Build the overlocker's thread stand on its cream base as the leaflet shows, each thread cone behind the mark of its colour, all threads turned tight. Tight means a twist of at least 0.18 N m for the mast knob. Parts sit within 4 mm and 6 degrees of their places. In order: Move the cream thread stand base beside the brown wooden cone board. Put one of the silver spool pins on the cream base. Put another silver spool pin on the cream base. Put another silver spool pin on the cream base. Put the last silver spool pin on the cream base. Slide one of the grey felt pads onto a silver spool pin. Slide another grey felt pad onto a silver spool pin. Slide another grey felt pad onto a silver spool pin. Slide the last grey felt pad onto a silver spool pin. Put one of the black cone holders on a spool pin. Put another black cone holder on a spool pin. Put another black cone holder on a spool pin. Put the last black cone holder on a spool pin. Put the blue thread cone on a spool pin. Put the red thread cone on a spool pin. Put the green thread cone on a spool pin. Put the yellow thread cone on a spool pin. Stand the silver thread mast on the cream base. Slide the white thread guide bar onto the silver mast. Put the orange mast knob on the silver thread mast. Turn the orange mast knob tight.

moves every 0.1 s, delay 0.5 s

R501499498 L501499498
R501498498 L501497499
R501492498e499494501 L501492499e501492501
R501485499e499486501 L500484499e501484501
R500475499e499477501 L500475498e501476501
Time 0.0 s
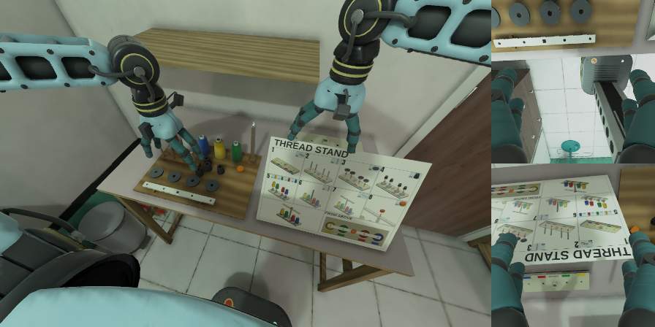C550 R543568327500600500405500531112t519434631i519566631m481566631r481434631e587515264 L453584327500600500595500469112t519566631i519434631m481434631r481566631e394518280 E519549

R500468498e499472501 L500467498e501471500
R500466498e499470500 L500465498e501469500
R501466498e499470500 L501465498e501469500
R501468499e499471501 L501468498e501470501
R501469499e499471501 L501470499e501470501
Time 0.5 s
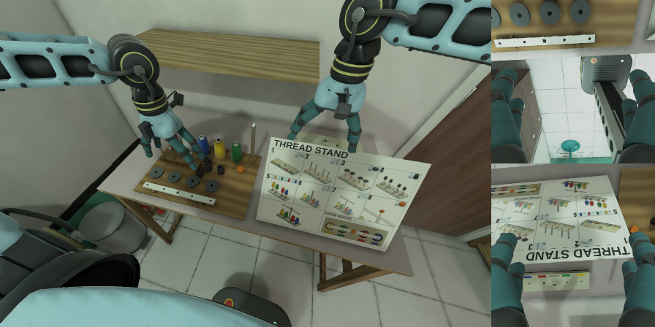C550 R543568327500600500405500531112t519434631i519566631m481566631r481434631e587514263 L454584327500600500595500469112t519566631i519434631m481434631r481566631e394516279 E519549

R501470499e500471501 L501471499e501470501
R501470498e500471501 L500470499e501470501
R501471498e500471501 L500470498e501470501
R501471498e500471501 L500470498e501470501
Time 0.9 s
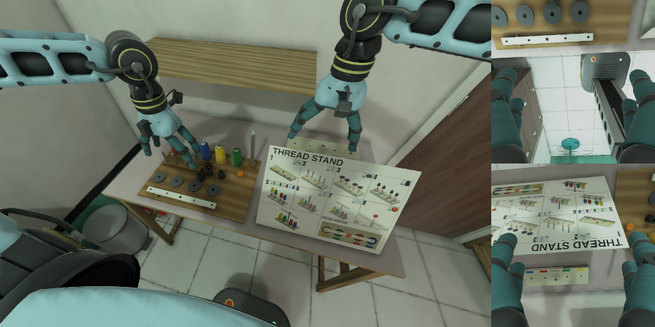C550 R543567327500600500405500531112t519434631i519566631m481566631r481434631e587513263 L453583327500600500595500469112t519566631i519434631m481434631r481566631e394516279 E519549

R501471498e500471501 L501471498e501470501
R501474498e500472501 L501474498e501470502
R501480498e501477501 L501480498e501475503
hold
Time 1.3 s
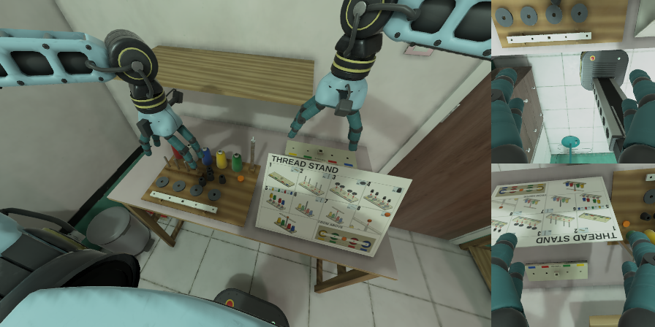C550 R543567327500600500405500531112t519434631i519566631m481566631r481434631e587513263 L453583327500600500595500469112t519566631i519434631m481434631r481566631e394516279 E519549

hold
hold
hold
hold
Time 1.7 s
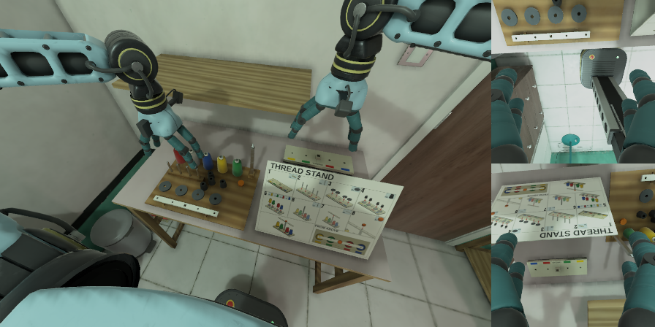C550 R543567327500600500405500531112t519434631i519566631m481566631r481434631e587514263 L454583327500600500595500469112t519566631i519434631m481434631r481566631e394516279 E519549

L500499499
L500501501501502499500
L500504504503506497500e492516504
L500508508505510494500e485530505
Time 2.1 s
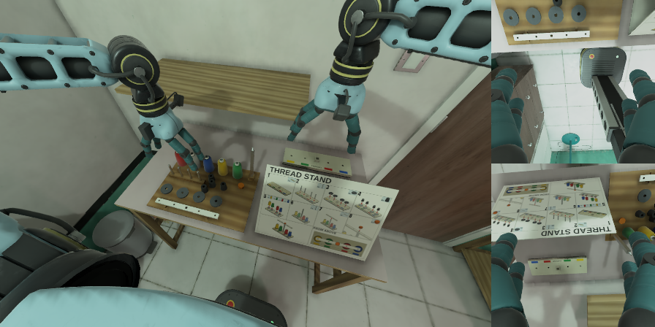C550 R543569327500600500405500531112t519434631i519566631m481566631r481434631e587515263 L454584327500600500595500469112t519566631i519434631m481434631r481566631e394518280 E519549

L500512512507513492500e479544505
L498516516509515490500e477558504
L497520519512516489500e477570501
L496522522515515488500e479582496
L494524523517513488500e485590490
L492526523518510489500e492593484
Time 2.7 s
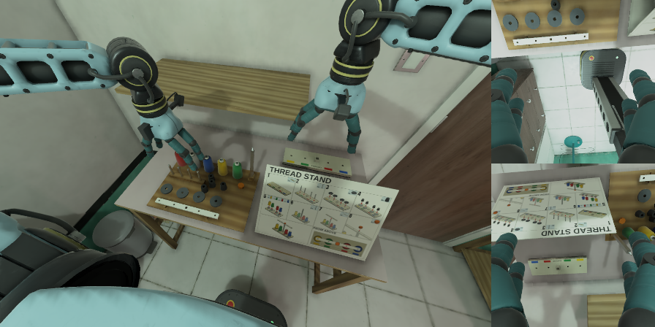C550 R543569327500600500405500531112t519434631i519566631m481566631r481434631e587515264 L453586329504600502593497463112t519566631i519434631m481434631r481566631e390525281 E519549

L488528522519506491500e500592477
L484530520518502493500e508588472
L481529516516499495500e515581469
L479529511513497497500e520572468
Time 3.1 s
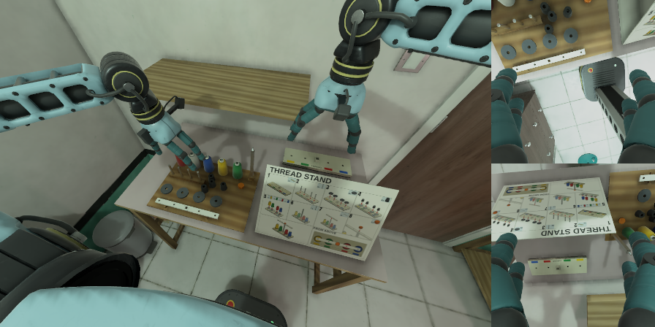C550 R543569327500600500405500531112t519434631i519566631m481566631r481434631e587515263 L453592335517598512585492447112t519566631i519434631m481434631r481566631e384548280 E519549

L480527507510495498500e522560470
L482523503508495500500e520547474
L486518501505495500500e517533480
L491511499e511520488
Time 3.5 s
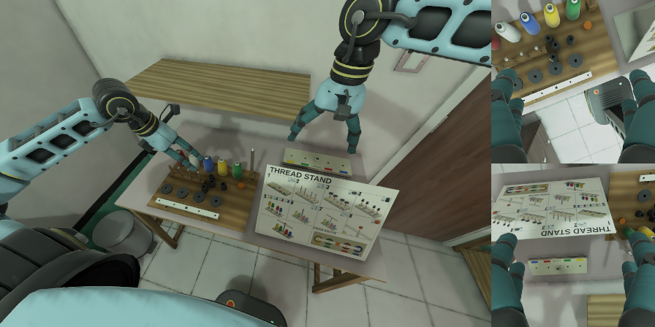C550 R544569327500600500405500531112t519434631i519566631m481566631r481434631e587515263 L449600343528592529580494440112t519566631i519434631m481434631r481566631e385576272 E519549

L496506499502498501500
hold
hold
hold
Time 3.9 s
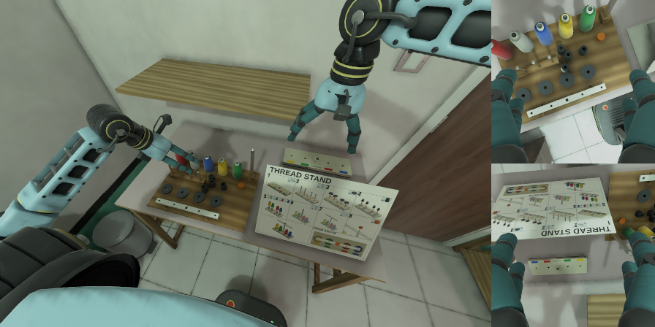C550 R544569327500600500405500531112t519434631i519566631m481566631r481434631e587515264 L444608346530587538582498442112t519566631i519434631m481434631r481566631e390590266 E519549

hold
hold
hold
L501498497
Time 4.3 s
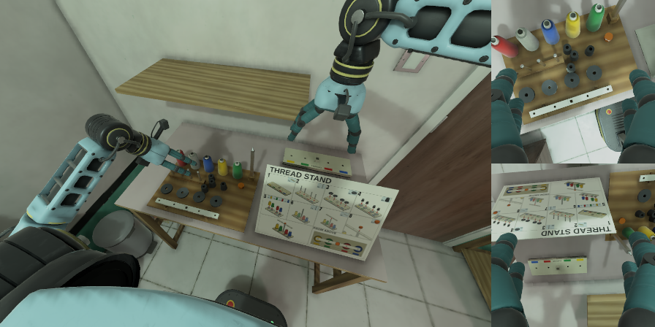C550 R544569327500600500405500531112t519434631i519566631m481566631r481434631e587515264 L441611346528586542583500445112t519566631i519434631m481434631r481566631e392595262 E519549

hold
L501498497
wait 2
Rt500499499i500501499m500501499r500499499
Rt500492497i500508497m500508497r500492497
Rt500482491i500518491m500518491r500482491
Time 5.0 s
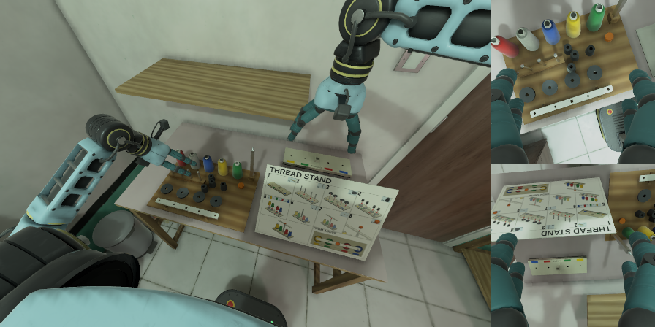C550 R544568327500600500405500531112t519434631i519566631m481566631r481434631e587515264 L442611346528586542583500445112t519566631i519434631m481434631r481566631e392595262 E519549

Rt500476485i500524485m500524485r500476485
Rt500479485i500522484m500522484r500478484
hold
hold
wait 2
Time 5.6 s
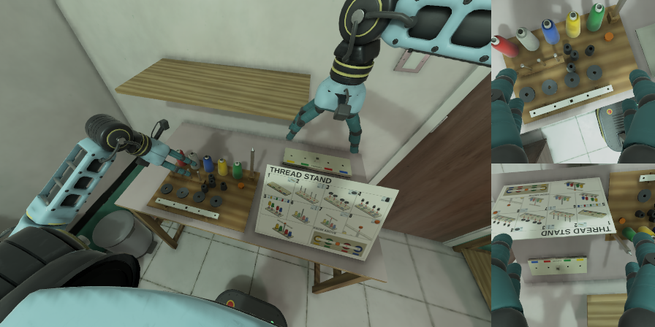C550 R544568327500600500405500531112t519422626i519576627m481576627r481424627e587515264 L442611346528586542583500445112t519566631i519434631m481434631r481566631e392595262 E519549

R500501498500499500500
R500509493498495500500
R499526484496485499500e511517506
R498545471493472499500e521534509
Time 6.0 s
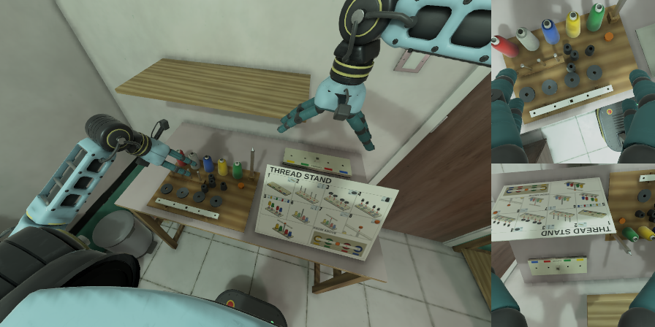C550 R544568327500600500405500531112t519406613i519593614m481593614r481407614e587515264 L442611346528586542583500445112t519566631i519434631m481434631r481566631e392595262 E519549

R497562457491458499500e531551510
R496570446492447501500e537566507
R496568439495441503500e539575501
R495560438500440505500e539579492
R496548443504445506500e533573486
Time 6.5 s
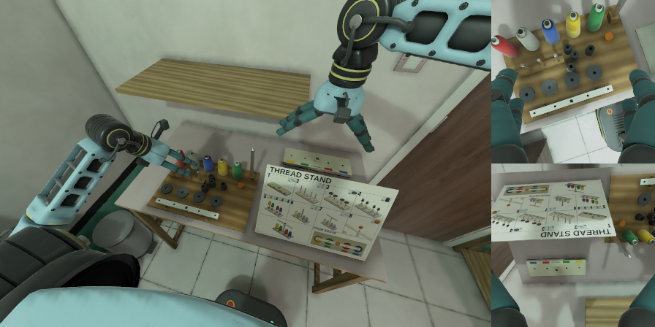C550 R543573325501600497403501524112t519405613i519593614m481593614r481407614e590519265 L442611346528586542583500445112t519566631i519434631m481434631r481566631e392595262 E519549

R498535452507454505500e527563481 Le500500501
R499523464507466504500e520547482
R500513476506479503500e512532486
R500506487503489502500
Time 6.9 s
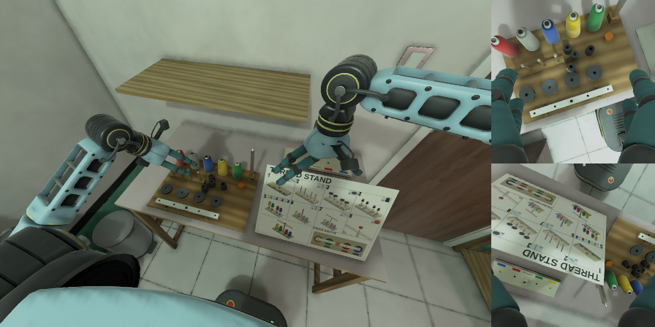C550 R542593309504600491405501470112t519405613i519593614m481593614r481407614e601539266 L442611346528587542583500445112t519566631i519434631m481434631r481566631e392595262 E519549

hold
hold
hold
hold
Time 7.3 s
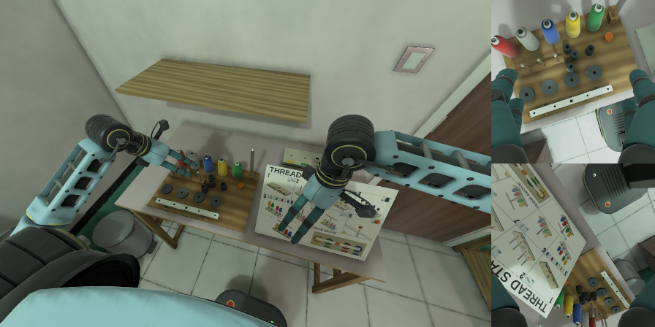C550 R541604296501600499429500429112t519405613i519593614m481593614r481407614e609556261 L441611346528586542583500445112t519566631i519434631m481434631r481566631e392595262 E519549

hold
hold
R501499498
hold
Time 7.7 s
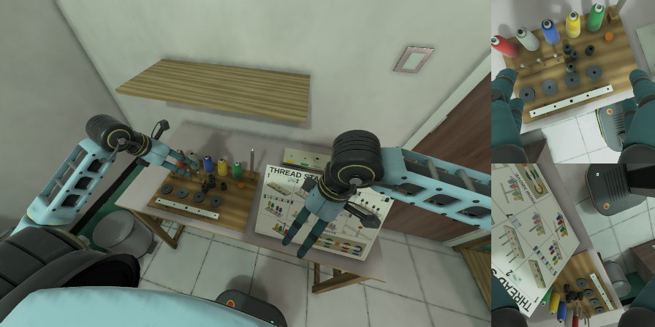C550 R541606293500600500434500425112t519405613i519593614m481593614r481407614e609558260 L442611346528586542583500445112t519566631i519434631m481434631r481566631e392595262 E519549

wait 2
B502498505
R501500498 B506494515
B511489528
R503500499500500500500 B515484540
R503500500 B520479551
B524475561
B528473569
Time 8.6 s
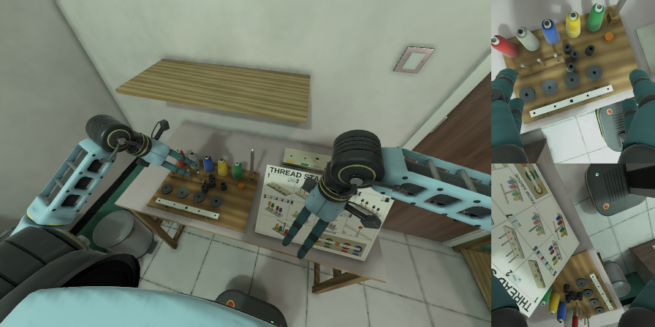C550 R541605293500600500434500425112t519405613i519593614m481593614r481407614e610558261 L442611346528586542583500445112t519566631i519434631m481434631r481566631e393595262 E519549

B530471576
B532469580
B533468582
B533469581
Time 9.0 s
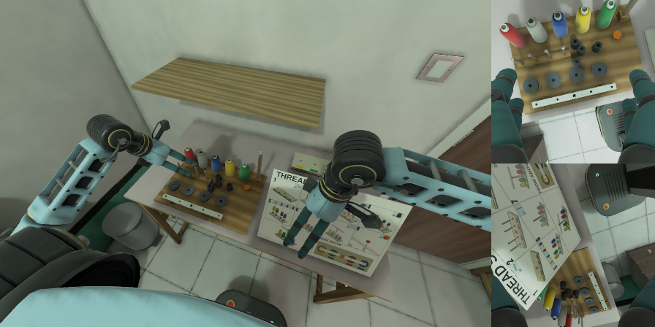C550 R542605293500600500434500425112t519405613i519593614m481593614r481407614e611558263 L442611346528586542583500445112t519566631i519434631m481434631r481566631e394595261 E519549

B532470579
B529472574
B526474567
B523477559
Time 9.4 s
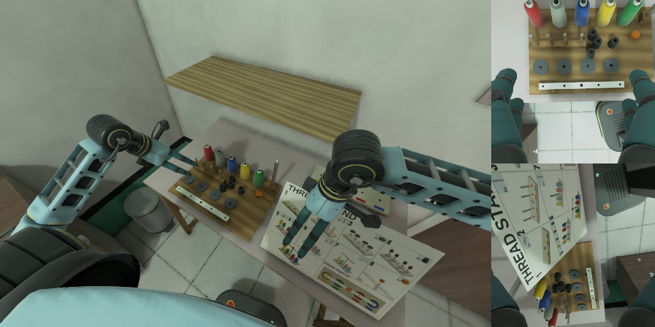C550 R541606294500600500434500425112t519405613i519593614m481593614r481407614e610558264 L442611346528586542583500445112t519566631i519434631m481434631r481566631e393595260 E519549

B519480549
B515485537
B510490524
B505495512
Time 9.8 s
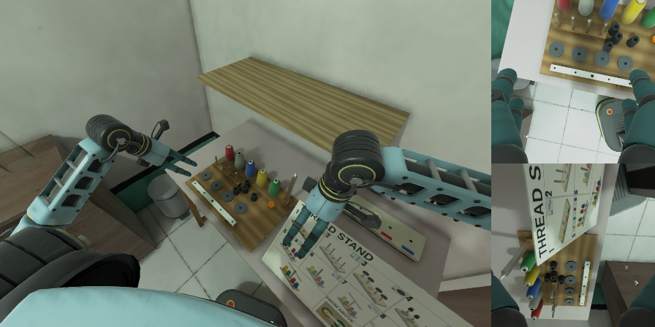C550 R541606293500600500434500425112t519405613i519593614m481593614r481407614e609558263 L441611346528587542583500445112t519566631i519434631m481434631r481566631e392595260 E519549

hold
hold
hold
hold
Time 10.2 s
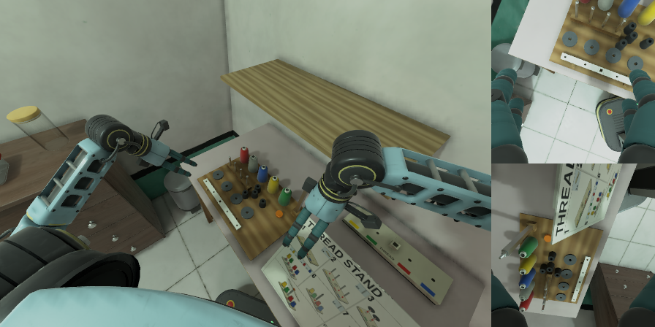C550 R541606293500600500434500425112t519405613i519593614m481593614r481406614e609558260 L441611346528587542583500445112t519566631i519434631m481434631r481566631e392595261 E519549

hold
hold
hold
hold
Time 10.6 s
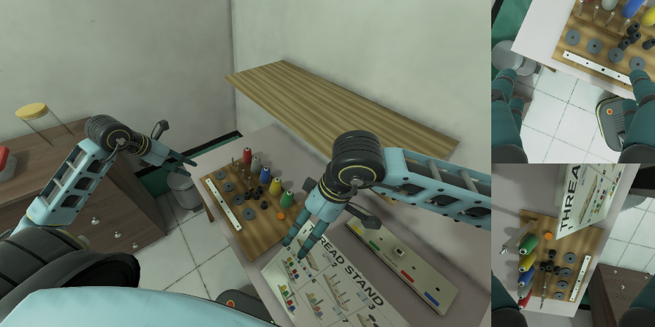C550 R541605293500600501434500425112t519405613i519594614m481594614r481406614e610558260 L442611346528586542583500445112t519566631i519434631m481434631r481566631e393595262 E519549

hold
E487501
E460502
E425504
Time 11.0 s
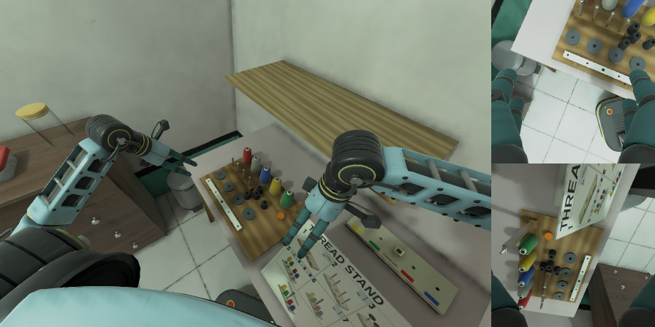C550 R541606293500600500434500425112t519405613i519594614m481594614r481406613e609558259 L441611346528587542583500445112t519566631i519434631m481434631r481566631e392595262 E519549

E393506
E372507
E367508
E379507
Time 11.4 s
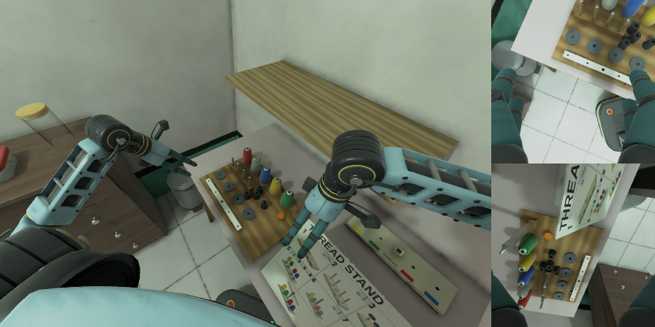C550 R540605294500600500436500424112t519405613i519594613m481594613r481406613e609558262 L439611345527586542585500447112t519566631i519434631m481434631r481566631e392595260 E517549

E406505
E442503
hold
hold
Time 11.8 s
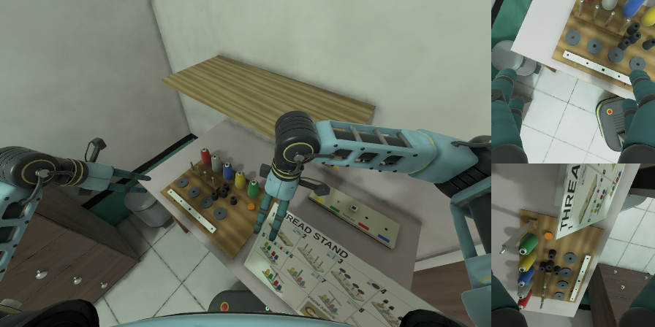C551 R509605305500600500473500404112t519405613i519594613m481594613r481406613e586558304 L397610309507586550599500486112t519566631i519434631m481434631r481566631e389595213 E493551

hold
hold
hold
hold
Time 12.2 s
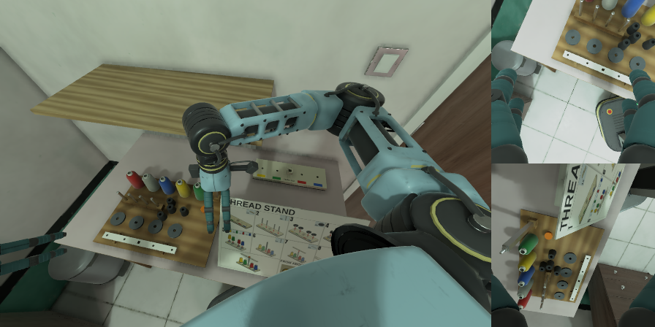C552 R480605303500600500511500401112t519405613i519594613m481594613r481406613e551557331 L374610265488586549597500524112t519566631i519434631m481434631r481566631e403594172 E471552

R517500502500502500500t500508506i500492506m500492506r500508506 Lt500493500i500507500m500507500r500493500
R533500505500504500500t500514509i500487509m500487509r500513509 Lt500488500i500512500m500512500r500488500
R555499510500507500500t500512507i500487508m500487508r500513508 Lt500488500i500512500m500512500r500488500
R571499513500509500500t500511506i500488507m500488507r500512507 Lt500489500i500511500m500511500r500489500
R582499517500510500500t500502501i500496502m500496502r500504502 Lt500489500i500511500m500511500r500489500
R585500521500511499500t500515507i500478509m500478509r500522509 Lt500489500i500511500m500511500r500489500
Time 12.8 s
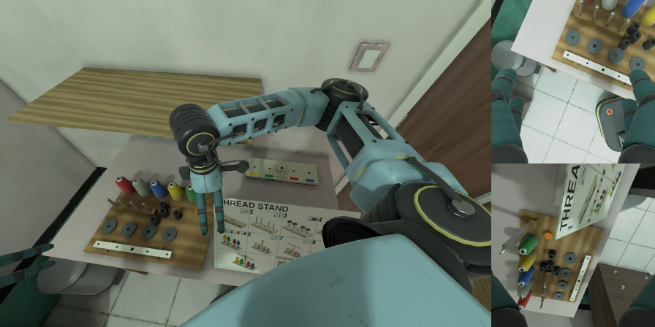C553 R479605303500600500513500401112t519406613i519593614m481593614r481407614e550557332 L374610263487586548596500526112t519566631i519434631m481434631r481566631e404594170 E470552

R583501530500510499500t500504502i500493504m500493504r500507504 Lt500489500i500511500m500511500r500489500
R578501539500509498500t500514506i500478508m500478508r500522508 Lt500489500i500511500m500511500r500489500
R570502550500508498500t500501501i500499501m500499501r500500501 Lt500489500i500511500m500511500r500489500
R562502560500507498500t500495499i500508497m500508497r500492497 Lt500488500i500511500m500511500r500489500
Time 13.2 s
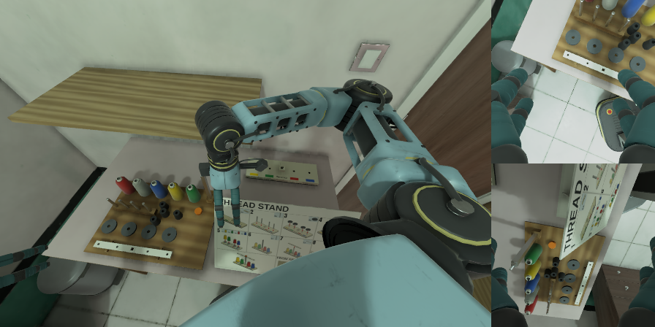C553 R494604306499600500506500400112t519421623i519580623m481580623r481420623e571557328 L374610263487586548597500526087t519551631i519448631m481448631r481552631e404594170 E470552

R551503569500505499500t500492497i500513495m500513495r500487495 Lt500488500i500512500m500512500r500488500
R543505576500504499500 Lt500487500i500512500m500512500r500488500
R536510579501503499500 Lt500494500i500513500m500513500r500487500
R531517580 Lt500494500i500506500m500506500r500494500
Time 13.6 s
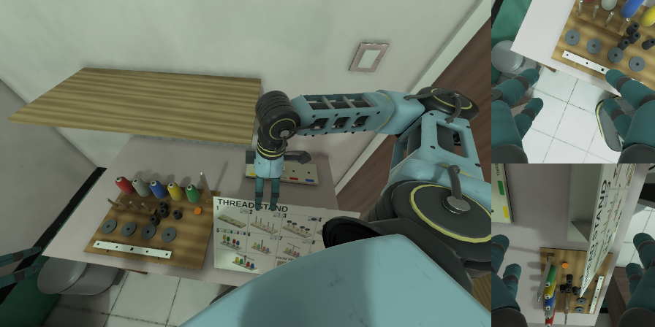C553 R518605316499600500496500400112t519431628i519564630m481564630r481436630e597554312 L373610263487586548597500526061t519537631i519460631m481460631r481540631e404594170 E470552

R526529576502502499500 Li500506500m500506500r500494500
R523541571 Lt500493499i500507498m500507498r500493498
R518556561 Lt500499500i500503500m500503500r500497500
R514567551e477515522 Li500501500m500501500r500499500
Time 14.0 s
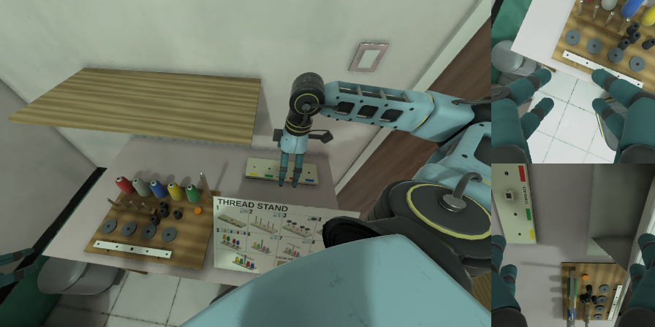C552 R533606336499600499490499401112t519424625i519575626m481575626r481425626e603553306 L373610263487586548596500526033t519523631i519473632m481473632r481527632e404594171 E470552

R510576540
R508580532
R506582525
R505582520
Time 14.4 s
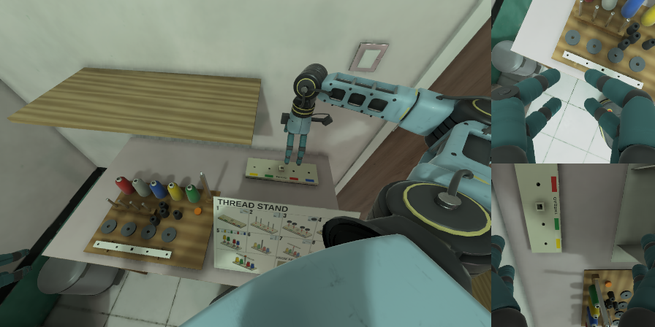C553 R540613357500600499488499401112t519424625i519575625m481575625r481424626e600554309 L373610263487586548596500526022t519518631i519480631m481480631r481520631e404594170 E470552

R503580515
R502576511501500500500
R501565506
R501552503
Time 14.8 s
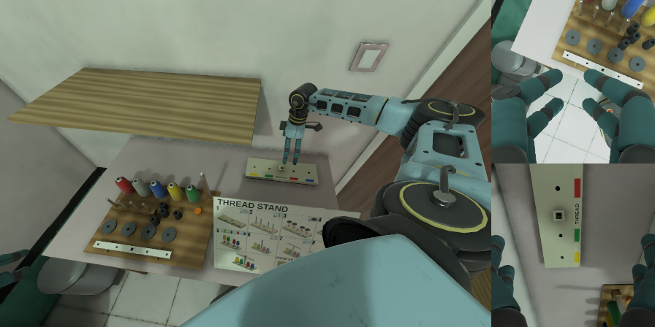C553 R543637372500600499488499401112t519424625i519576625m481576625r481424625e590562317 L373610263487586548596500526021t519519631i519481631m481481631r481519631e404594170 E470552

R501533500
R501518499
hold
hold
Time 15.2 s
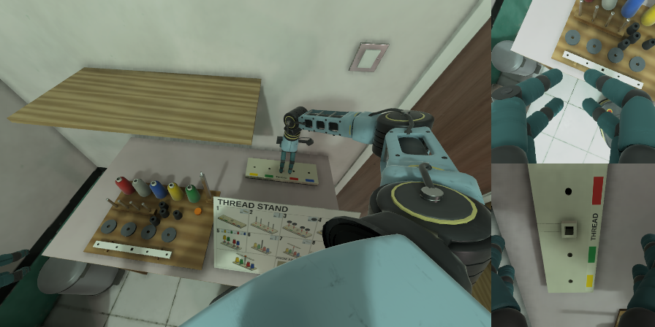C553 R544661377500600499488499401112t519424625i519576625m481576625r481424625e580571321 L374610263487587548596500526021t519519631i519481631m481481631r481519631e404594170 E470552

hold
hold
hold
hold
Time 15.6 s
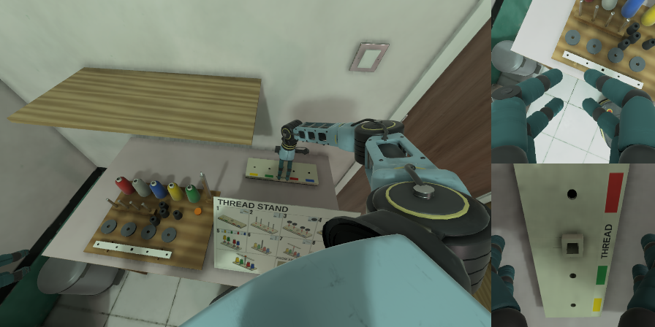C553 R545671378500600499488499401112t519424625i519576625m481576625r481424625e577576321 L374610263487587548596500526021t519519631i519481631m481481631r481519631e404594170 E470552

R499499499 L500500499
L499500498
hold
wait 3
R500510499
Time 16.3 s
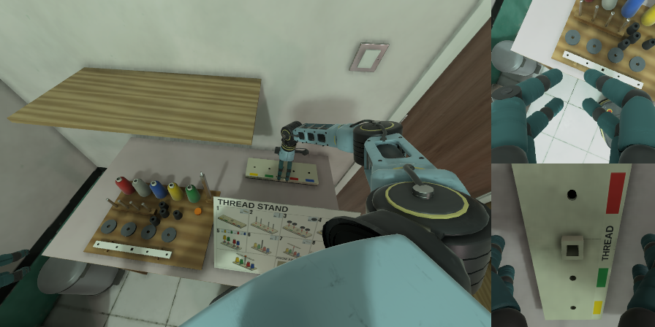C553 R545672378500600500488500401112t519424625i519576625m481576625r481424625e577576321 L373610263487587548596500526021t519519631i519481631m481481631r481519631e404594170 E470552

R500520500
R500528500
R500527499
R500519499501501500500
hold
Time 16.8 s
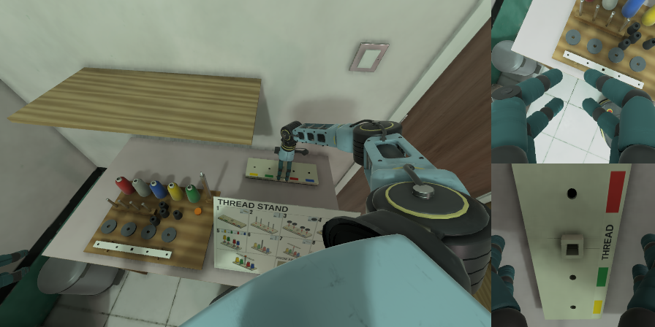C553 R544672378500600500488500401112t519424625i519576625m481576625r481424625e576576321 L373610262487587548596500526021t519519631i519481631m481481631r481519631e404594170 E470552

R501504499
Rt500506504i500494504m500494504r500506504
Rt500512506i500488506m500488506r500512506
Rt500512505i500488505m500488505r500513505
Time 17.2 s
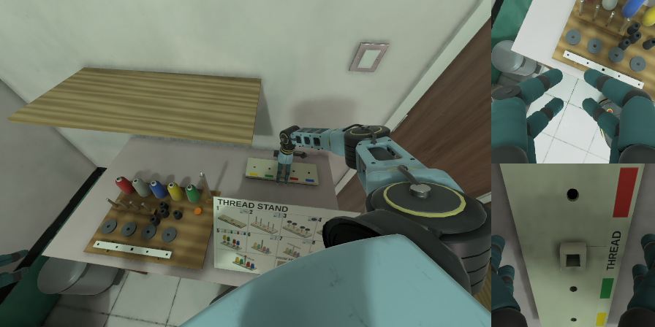C553 R544679378500600499488499401112t519424625i519576625m481576625r481424625e571581321 L373610262487587548596500526021t519519631i519481631m481481631r481519631e404594170 E470552

Rt500512503i500488503m500488503r500513503
Rt500503501i500494502m500494502r500506502
Rt500517505i500471506m500471506r500528506
Rt500532506i500448504m500448504r500550504
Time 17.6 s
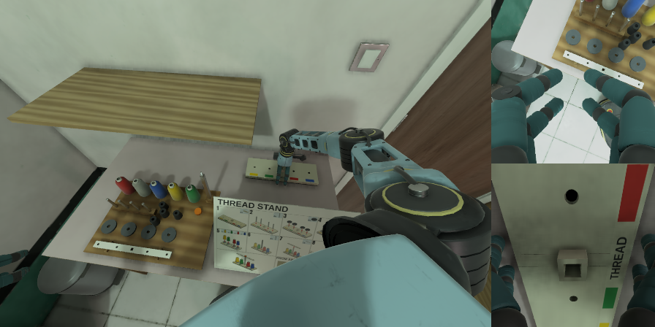C553 R544681378500600500487500401112t519427627i519573627m481573627r481426627e571582321 L373610262487586548596500526021t519519631i519481631m481481631r481519631e404594170 E470552

R500499499t500538505i500441501m500441501r500558501
Ri500442500m500442500r500558500
Rt500537504
hold
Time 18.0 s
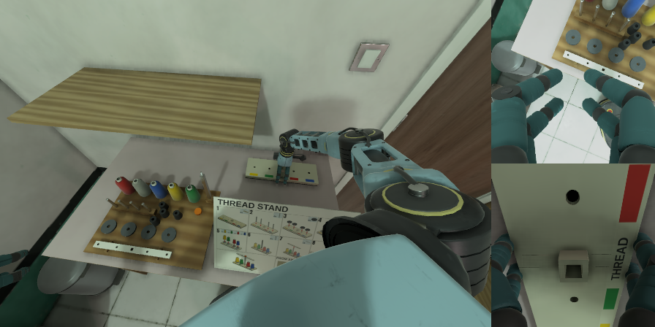C553 R544681378500600500487500401112t519434630i519566630m481566630r481435630e571581321 L373610262487587548596500526021t519519631i519481631m481481631r481519631e404594170 E470552

hold
R500490499
R500478499
R500460499
R500441499i500442499m500442499r500559499
R499427496
R499412492
